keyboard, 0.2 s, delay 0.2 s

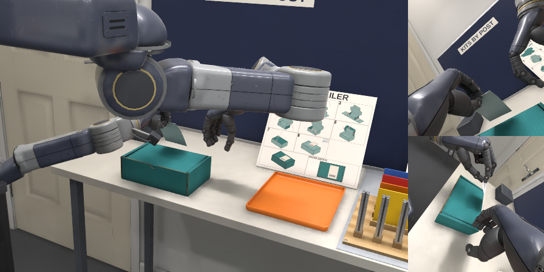R 59 410 1096, -1 100 0, -81 -1 59, 40, tips 15 19 124, 21 74 125, 4 75 125, -12 75 122, -28 78 109. L -94 366 1139, 36 57 74, -26 82 -50, 0, tips 15 -43 122, 23 -53 124, 5 -54 124, -10 -43 56, -22 -42 51. Base. Camera 1344, 2 33 94, 100 -5 0

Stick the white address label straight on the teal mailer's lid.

R> x1
